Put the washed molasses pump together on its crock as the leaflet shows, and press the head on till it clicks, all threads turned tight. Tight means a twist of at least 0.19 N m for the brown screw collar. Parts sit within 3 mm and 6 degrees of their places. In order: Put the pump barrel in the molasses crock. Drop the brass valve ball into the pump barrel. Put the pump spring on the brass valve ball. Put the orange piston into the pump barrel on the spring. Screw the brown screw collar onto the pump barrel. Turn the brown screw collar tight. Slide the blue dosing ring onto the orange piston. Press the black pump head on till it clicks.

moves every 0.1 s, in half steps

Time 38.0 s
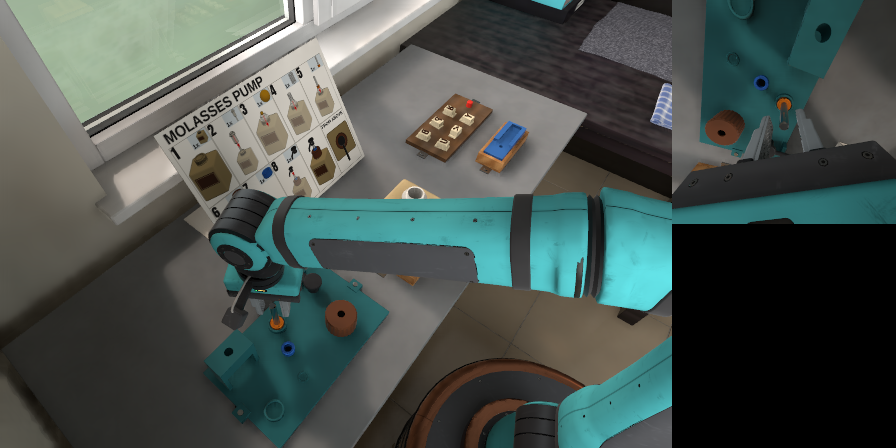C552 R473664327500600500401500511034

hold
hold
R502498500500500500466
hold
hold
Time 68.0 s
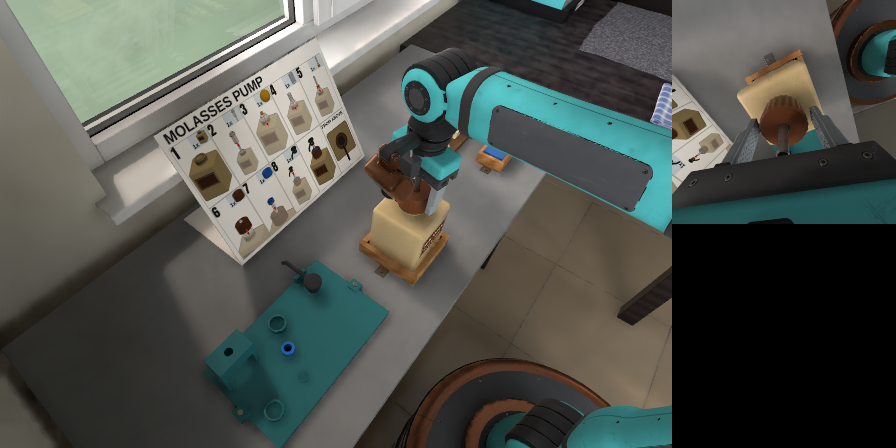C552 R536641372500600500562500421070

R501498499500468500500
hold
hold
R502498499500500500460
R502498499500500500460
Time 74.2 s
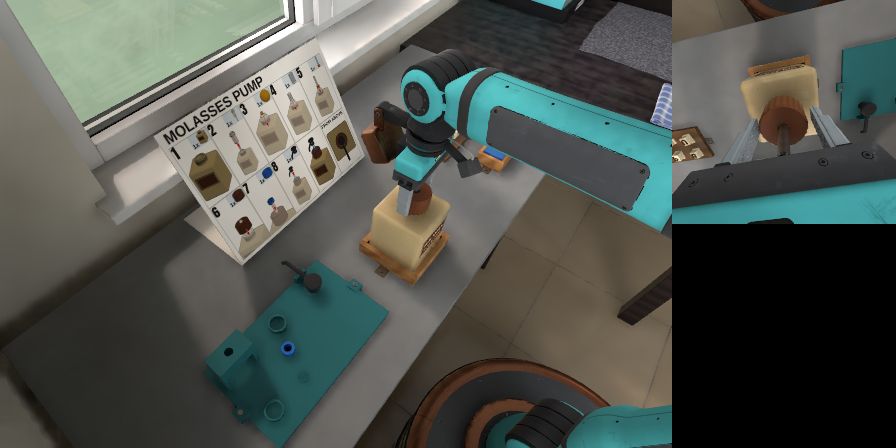C552 R536642372500600500448500415070

R502498499500362500500
R501498497500362500500
R502498498500362500500
R502498498500362500500
R502498499500364500500
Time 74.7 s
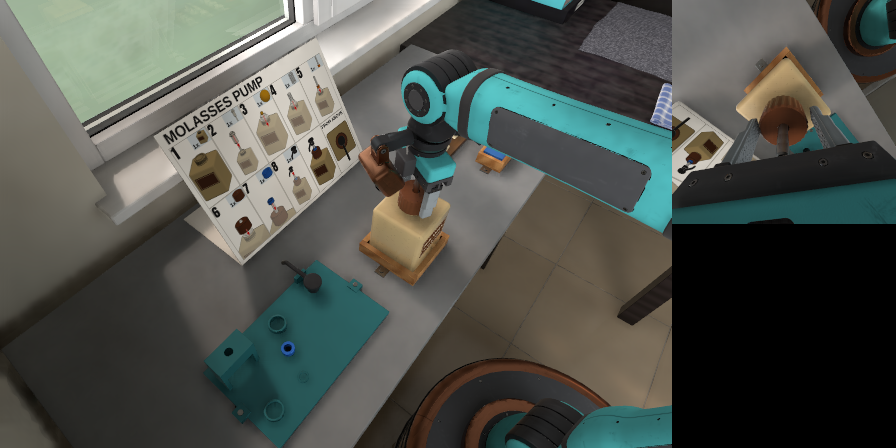C552 R536642372500600500546500411070

R501498498500382500500
R501498498500414500500
R502498499500450500500
hold
R501498497500492500500
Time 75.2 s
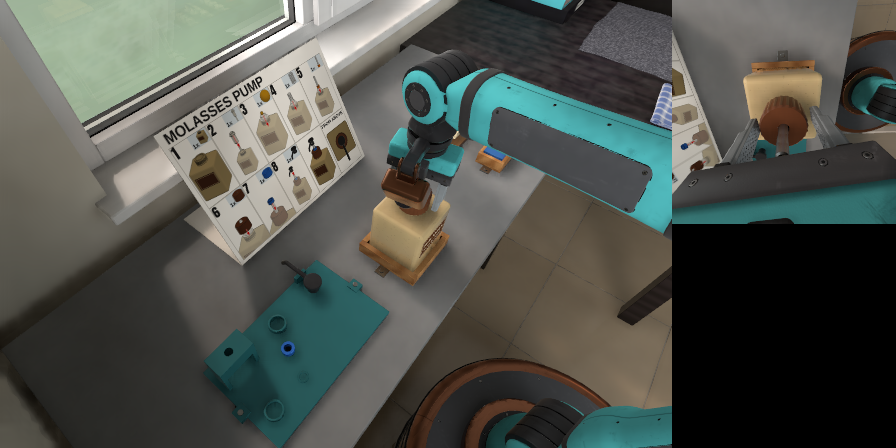C552 R536642372500600500588500452070

hold
R501498497500500500460
R502498499500500500460
R502498499500500500460
R502498499500500500490
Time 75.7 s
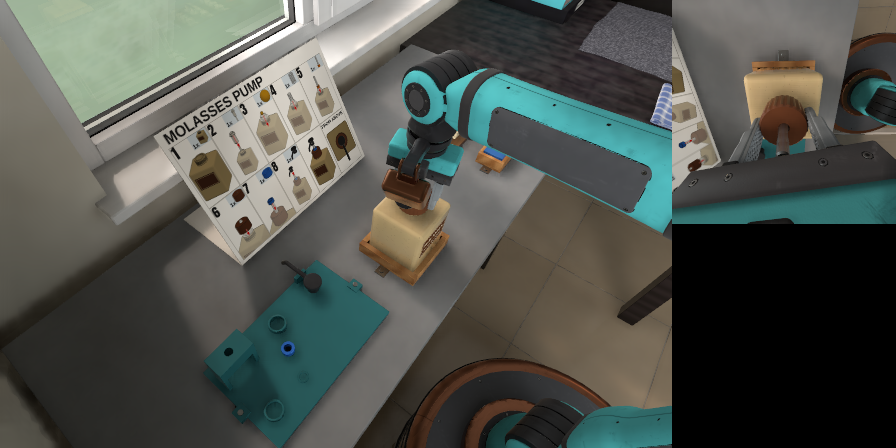C552 R536642371500600500589500454057

R502498499500514500490
R502498499500536500490
R502498499500568500500
R502498499500598500500
R502498499500618500500
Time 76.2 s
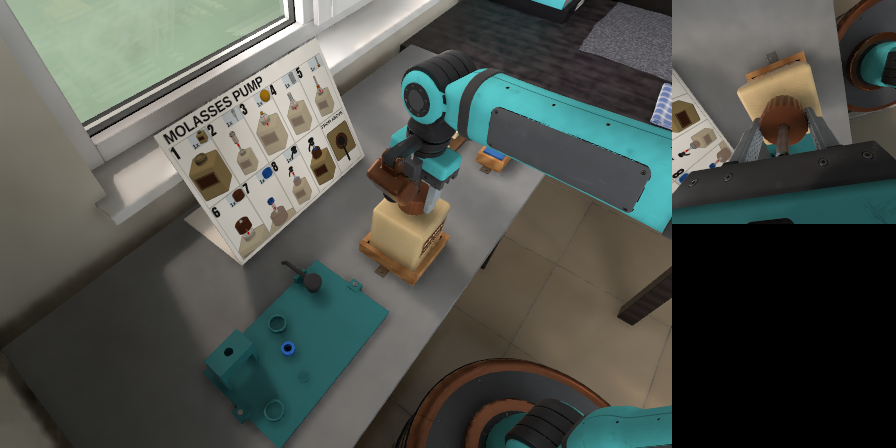C552 R536642372500600500562500421057

R501498499500628500500
R503498499500630500500
R503498499500632500500
R502498498500632500500
R502498498500632500500
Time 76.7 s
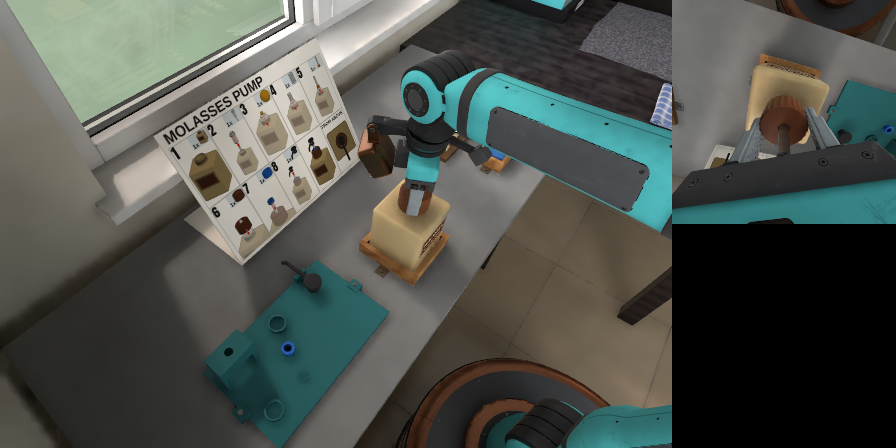C552 R536642372500600500470500405057

R502498498500630500500
R502498499500630500500
R502498499500632500500
R503498497500632500500
R502498497500632500500
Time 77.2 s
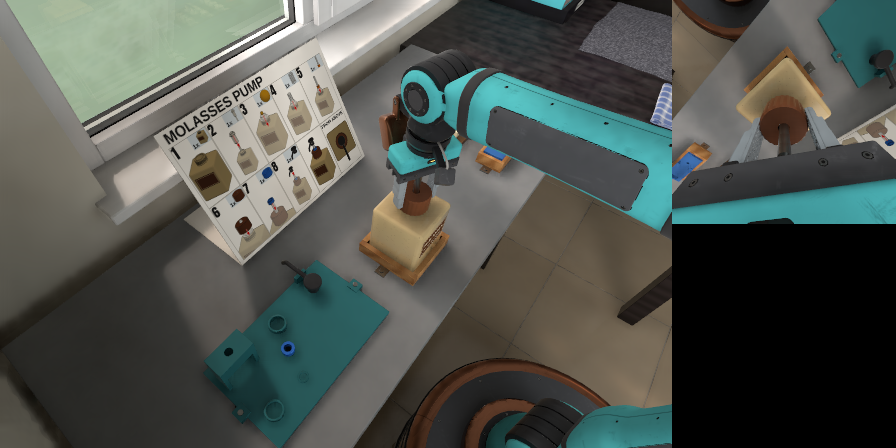C552 R536642372500600500404500471057

R503498499500632500500
R502498498500632500500
R502498498500632500500
R502498498500630500500
R501498497500630500500
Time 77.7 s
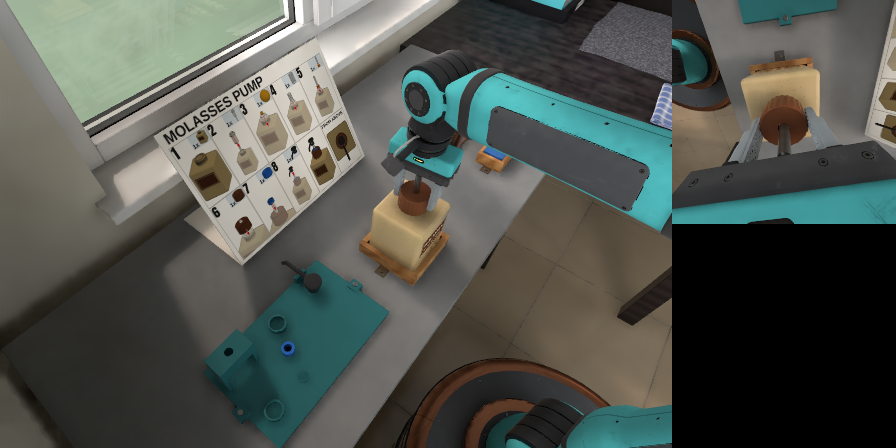C552 R536642372500600500422500563057

R501498497500630500500
R500498497500632500500
R501498498500632500500
R501498498500632500500
R500498498500616500500
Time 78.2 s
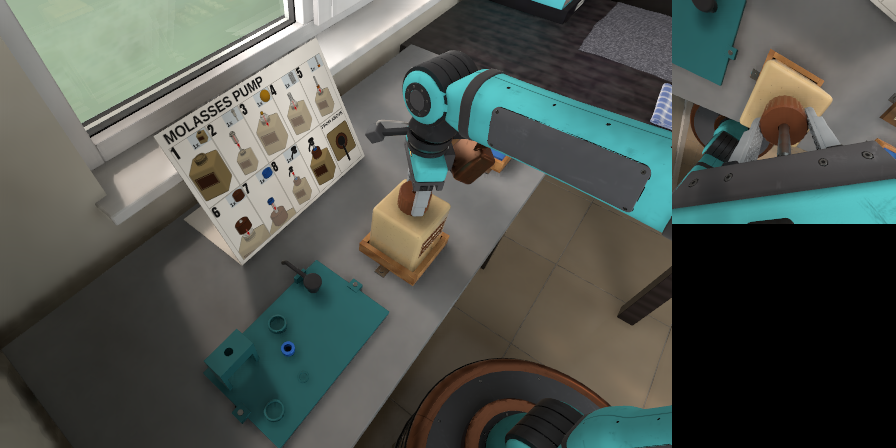C552 R536642372499600500497500600057

R502498498500588498500
R502498498500554500500
hold
R501498497500512500500
hold
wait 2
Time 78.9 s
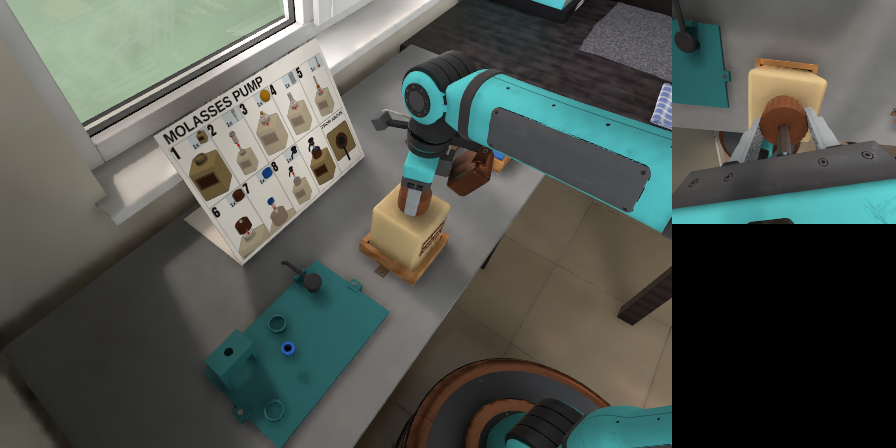C552 R536642372500600500535500594057

R501498497500506500519
hold
hold
hold
R502494499
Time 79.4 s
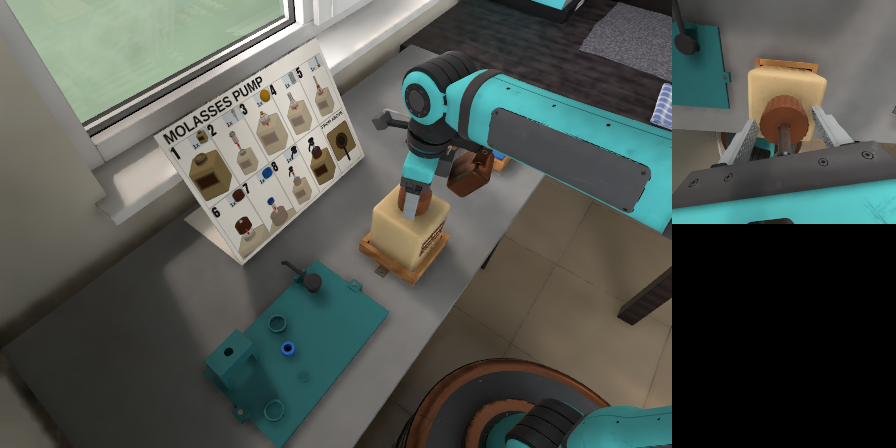C552 R536642372500600500537500593076

R502490499
R502472499
R500448500
R499418498500498500500
R498394494500496500500
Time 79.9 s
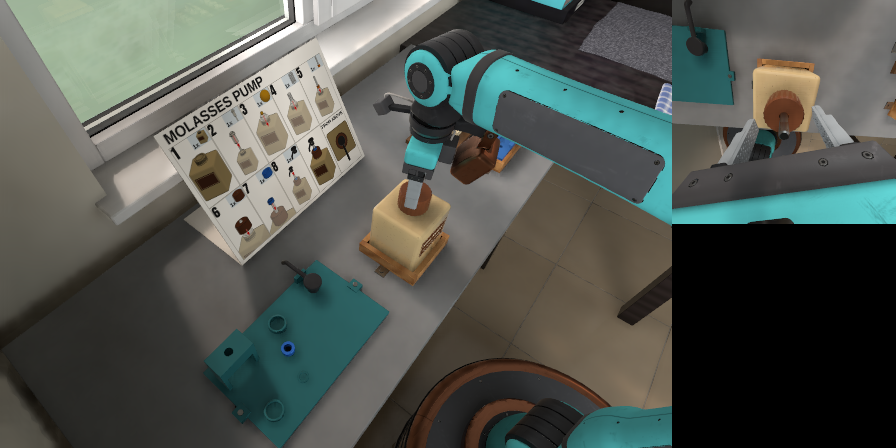C552 R536635372500600500537500593076

R484398481500488500500
R462424459500476500500
R440470437500462500500
R424512424500450500500
R418544416500442500500
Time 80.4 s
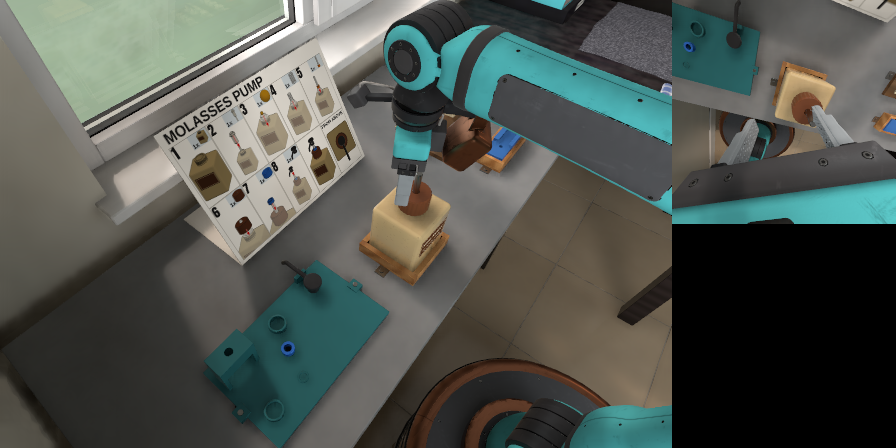C552 R526623361500600500514499599076

R414558412498434500500
R415564412498430500468
R416564412498426500500
R417564413500424502500
R415564412500422502500
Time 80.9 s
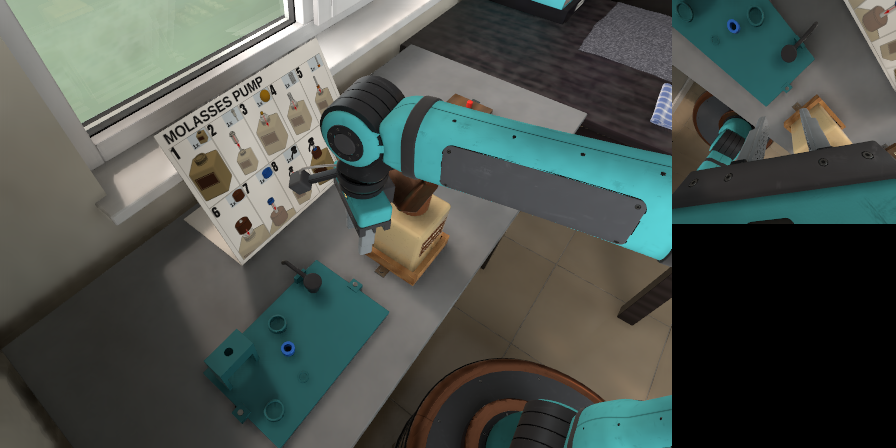C552 R507636343501600501462500593044

R416566412499422502500
R415566413499422502500
R415566414499426502500
R416566413499430502500
R419572417499436501500
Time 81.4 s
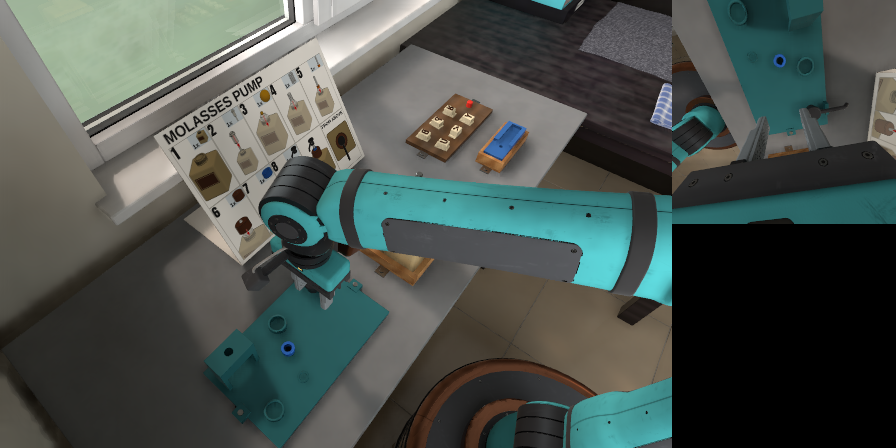C552 R489651325501600501420500559044

R427580423498442501500
R443584440498452501500
R462586460498464501500
R481570478498476501500
R492548490
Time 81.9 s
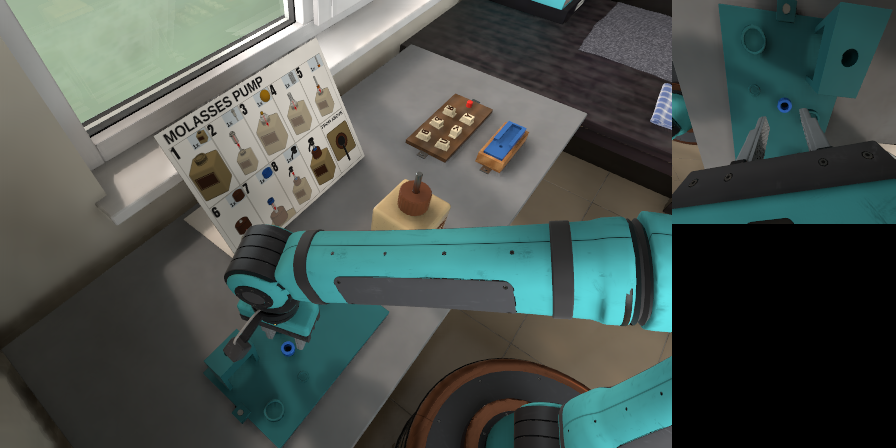C552 R479667315501600500406501533044

R499526496
hold
hold
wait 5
R504496501
hold
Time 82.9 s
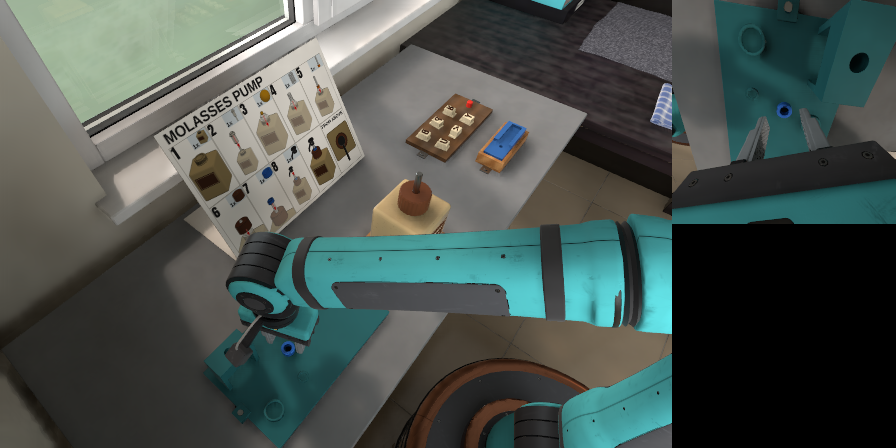C552 R479670315500600500405500532044

hold
R502498499
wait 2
R502502499
R502510499
R502524499
R500536500
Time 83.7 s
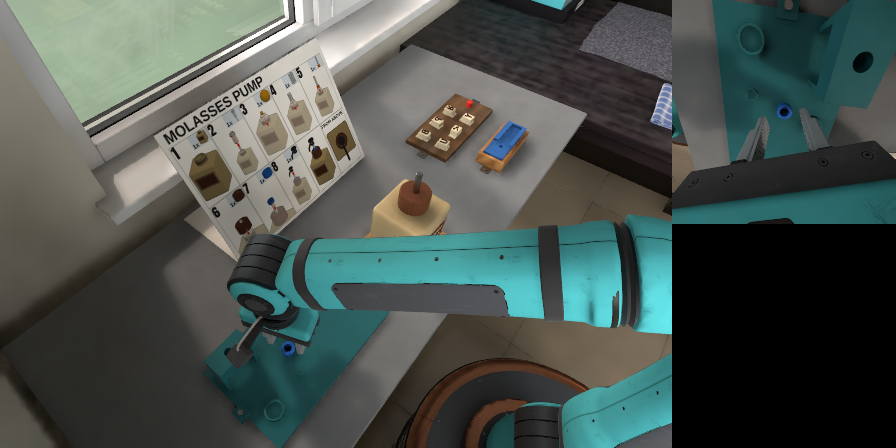C552 R479671315500600500405500532044

R501536502
R501526502
hold
hold
hold
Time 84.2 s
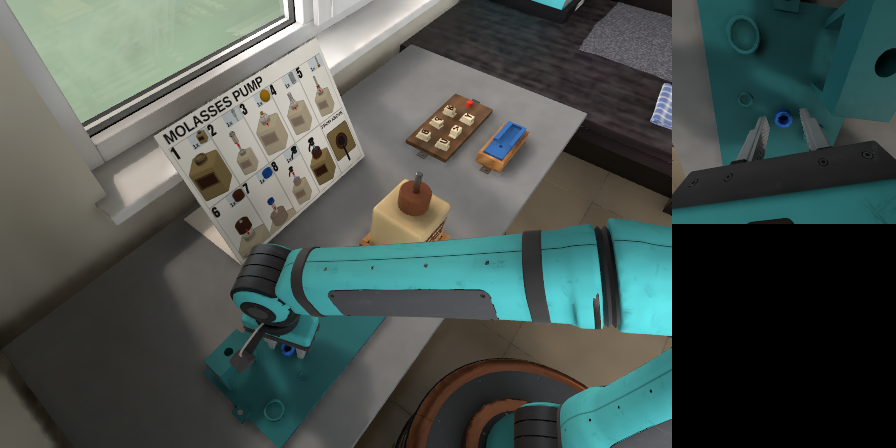C552 R479677315501600500405501532044

R502498499501500502460
R502500499501500502460
R502500499500500500469
hold
hold
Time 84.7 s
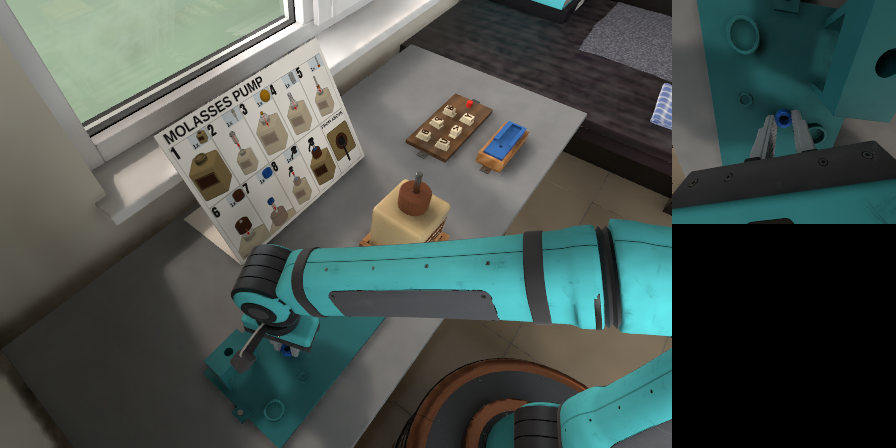C552 R479677315500600500405500532022

hold
R502496499
R504488501
R508472506
R517452513
R533432529
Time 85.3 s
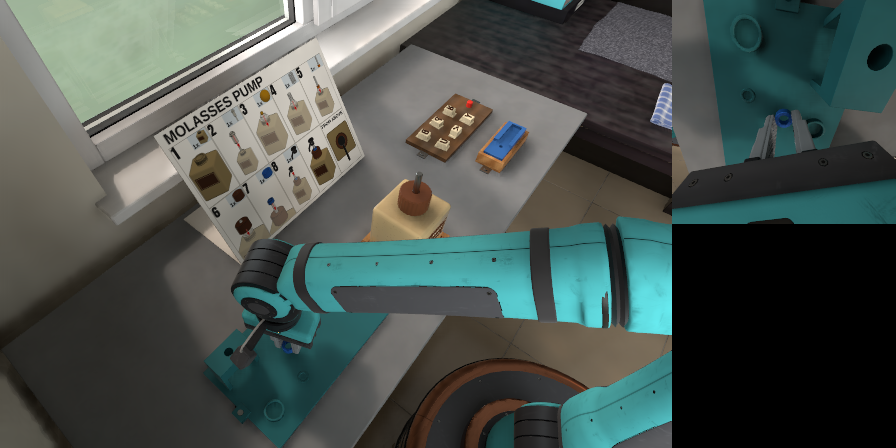C552 R480674316500600500405500532022

R549420545
R566414562
R573414572
R577414577
R580416578
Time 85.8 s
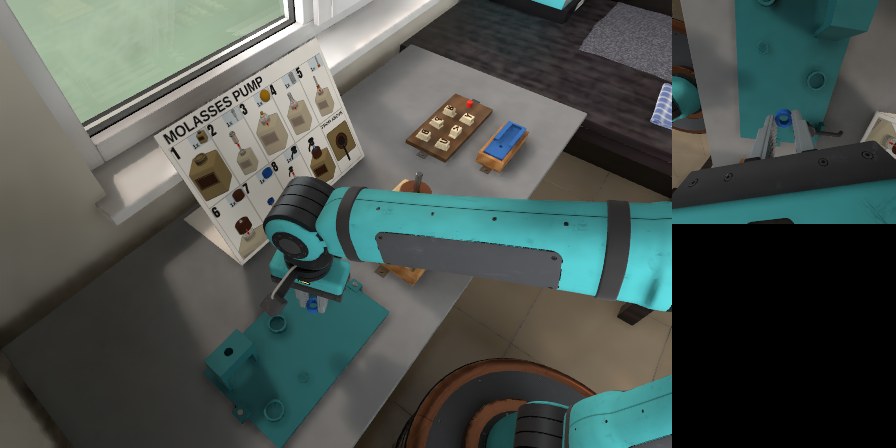C552 R492656328500600499405500532022

R582418578
R582416578
R582416578
R582418580
R582418580
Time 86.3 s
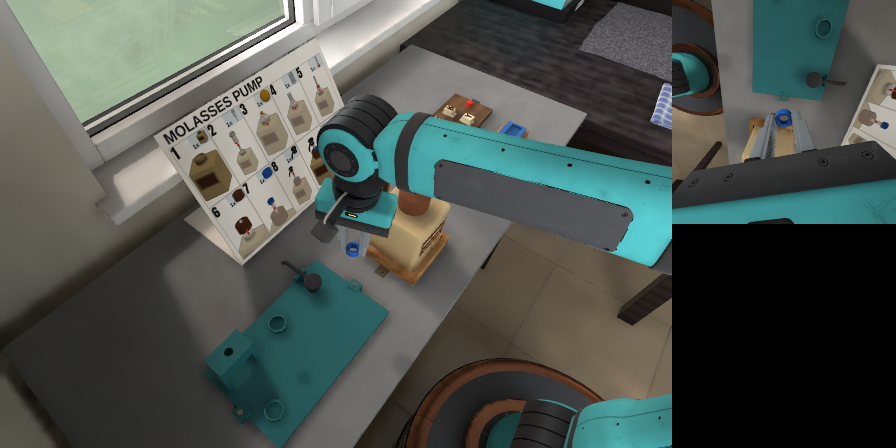C552 R507641343500600499405500532022

R582418580
R580416578
R580418578
R579424577
R578434573
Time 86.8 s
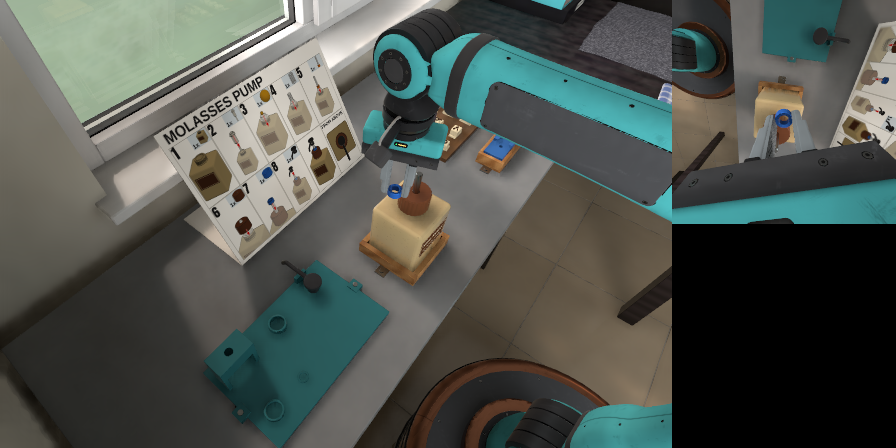C552 R526622362500600499405500532022

R566452562
R551474550
R532492531
R516502516
hold
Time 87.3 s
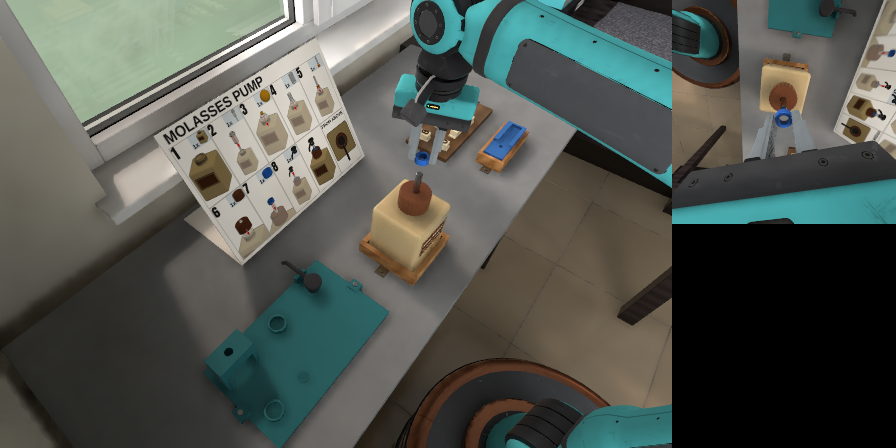C552 R536616372500600500405500532022

hold
hold
R502498499
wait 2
R501502497
R501508497
R501520497
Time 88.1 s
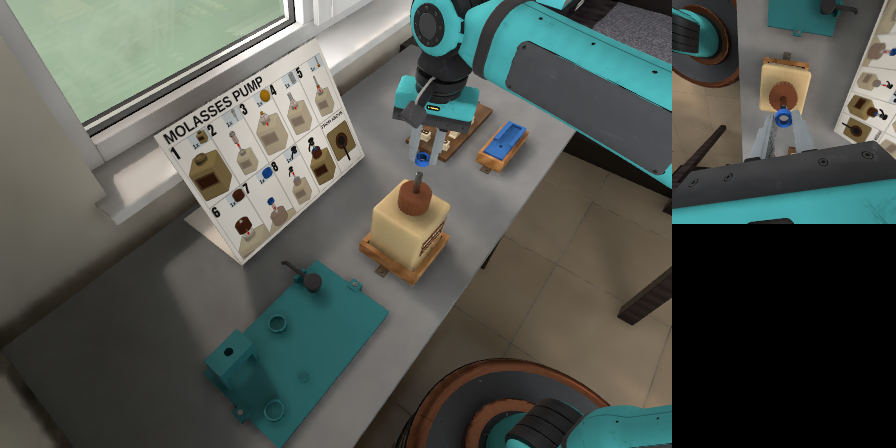C552 R536617372500600500405500532022

R503530497
R503532497
R503530497
R502526499
R502530499
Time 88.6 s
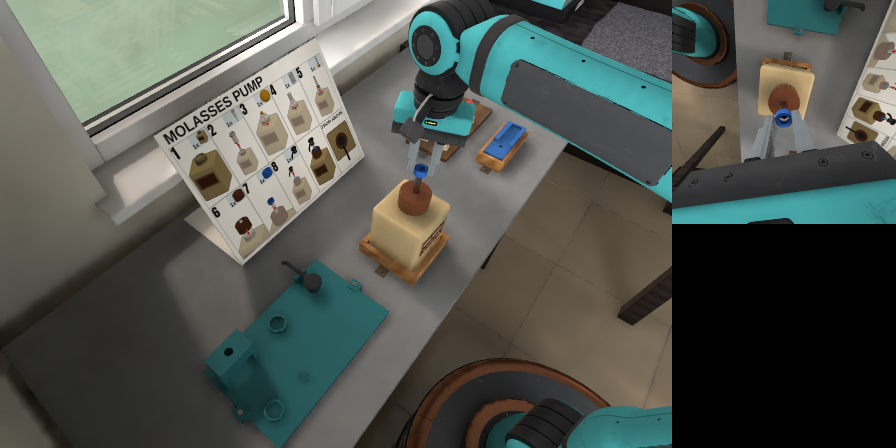C552 R536623372500600500405500532022

R502536499
R501542497
R501542497
R501538497
R501526497
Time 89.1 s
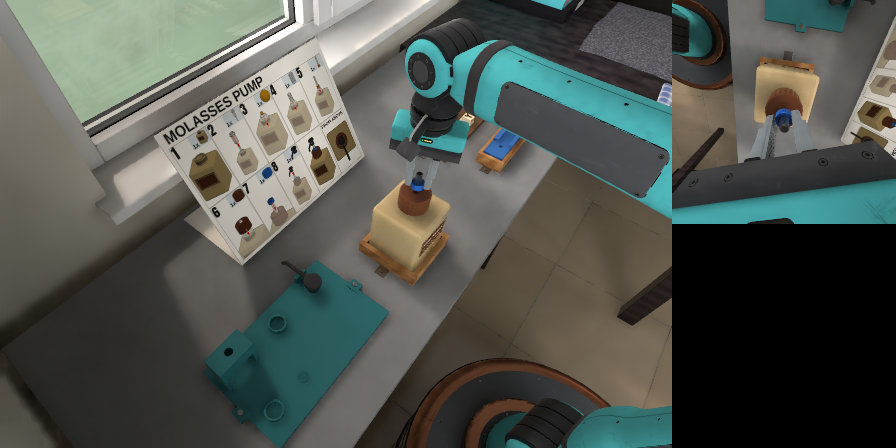C552 R536632372500600500405500532022

R501516497
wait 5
R499500498
hold
hold
R501500497500500500520
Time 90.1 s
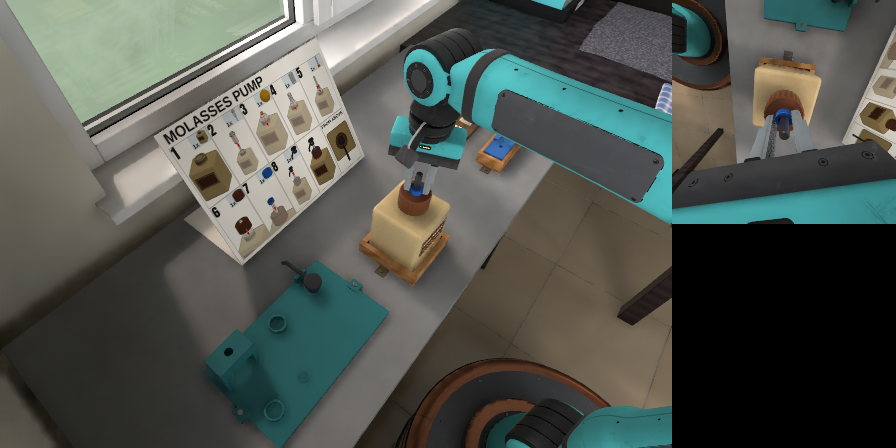C552 R536635372500600500405500532022

hold
hold
hold
R501496497
R501492497
R499476498
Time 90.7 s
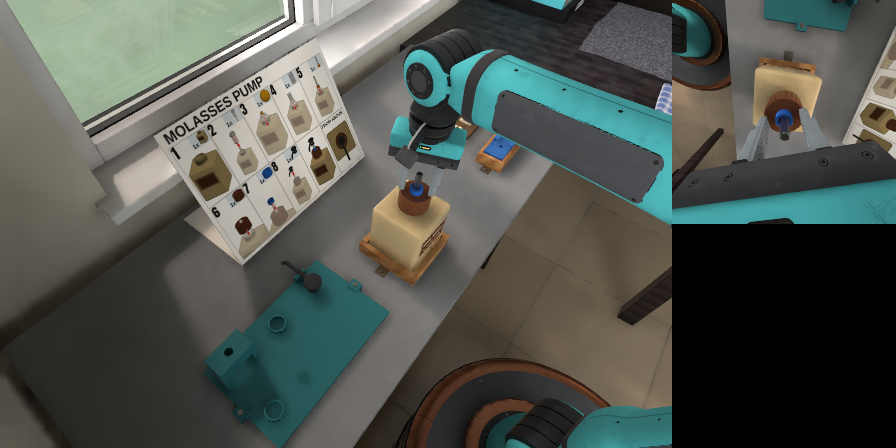C552 R536635372501600500405501532042

R500452500
R492432494501496502500
R478420486501492502500
R455438473500486500500
R430474459500478500500
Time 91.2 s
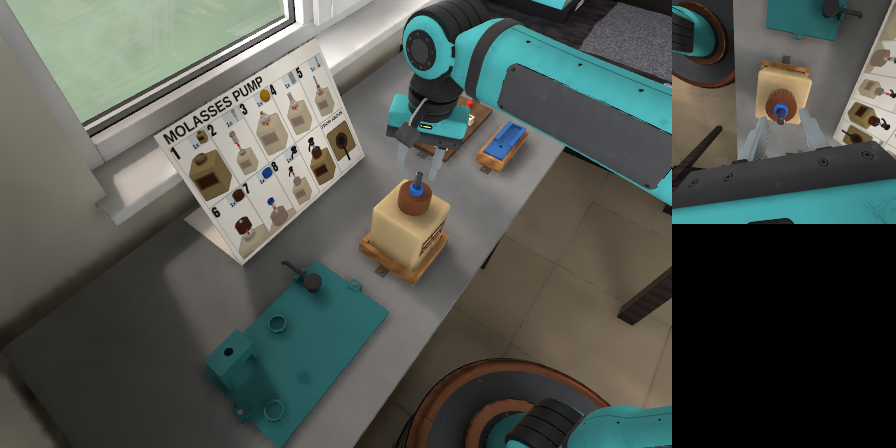C552 R533622370500600500404500529042

R412514449500472500500
R402540443500468500500
R399552442498466500516
R401558442498462500500
R403562445498462502500
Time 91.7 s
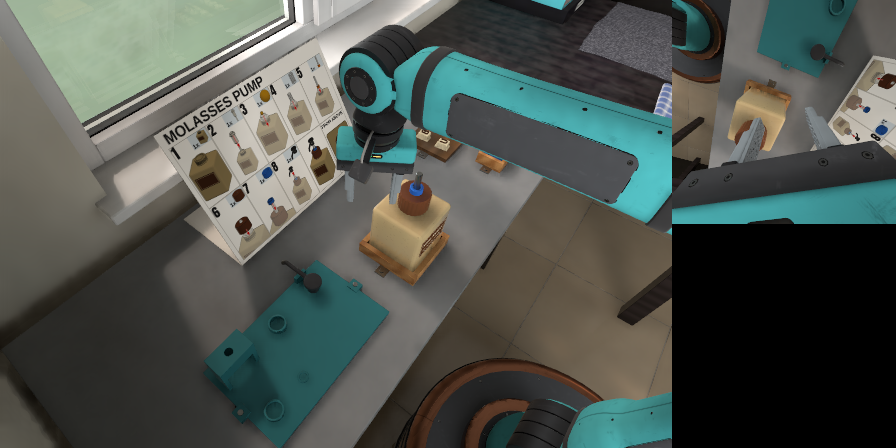C552 R513629359501600500400501506058

R407566445500460502500
R412574450500462502500
R421586453500462502500
R432598460498466502500
R447606466500470502500
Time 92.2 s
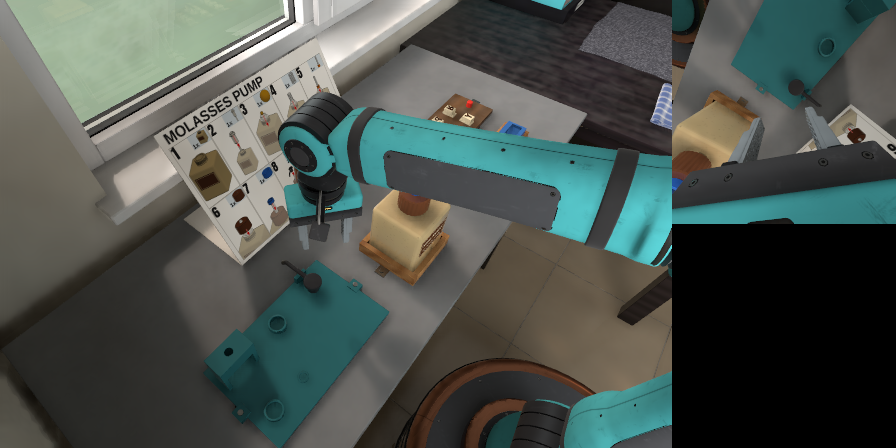C552 R495644349501600501402501480058

R464604477500476502500
R479594486499482502500
R492572493499488502500
R497546497
R501522498
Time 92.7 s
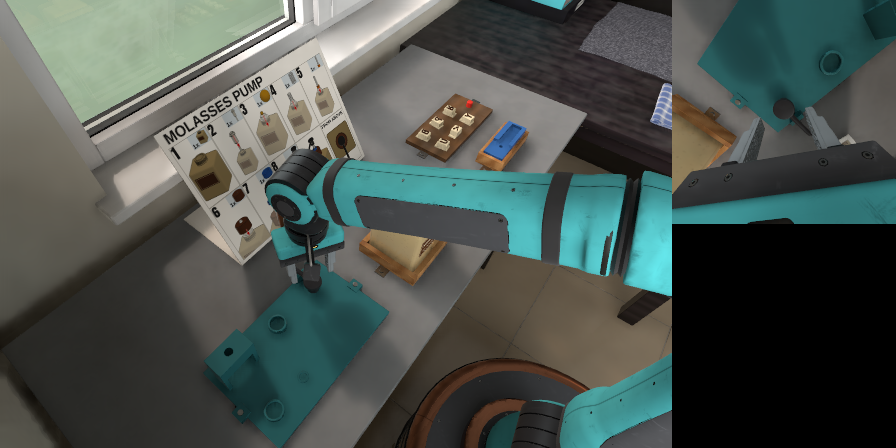C552 R489664345500600500406500465058

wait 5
R502496501
hold
hold
hold
R503500499
R503506499
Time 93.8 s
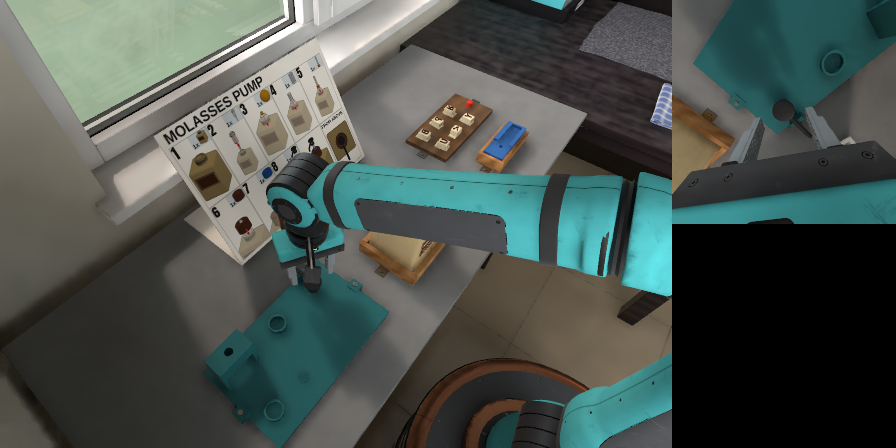C552 R489665346500600500406500465058

R504518501
R502530501
R501538503
R502538501
R502530501
